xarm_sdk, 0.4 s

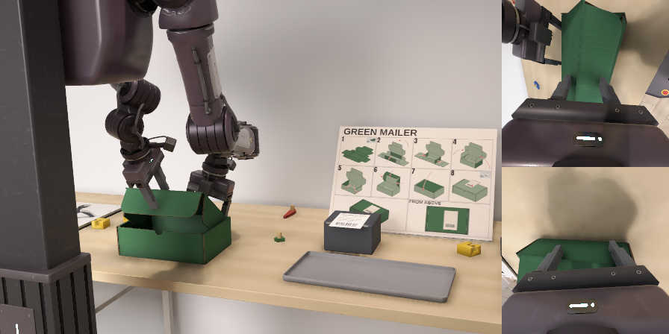R 446 -53 58, -7 26 -96, 2 -97 -26, 90. L 302 -11 156, 48 -7 -87, -88 -5 -48, 54. Base. Camera -894 -745 492, 91 37 -19, 37 -93 -3
right.set_servo_cartesian([446.4, -52.9, 57.5, -164.9, 3.8, 2.0])
right.set_gripper_position(693)
left.set_servo_cartesian([302.2, -11.1, 156.4, -151.2, -4.7, -89.4])
left.set_gripper_position(418)
base.move(0.0, 0.0, 0.0)

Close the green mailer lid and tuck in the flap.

right.set_servo_cartesian([446.1, -52.7, 57.2, -164.9, 4.0, 2.1])
left.set_servo_cartesian([317.0, -10.2, 138.7, -149.4, -4.9, -89.1])
left.set_gripper_position(417)
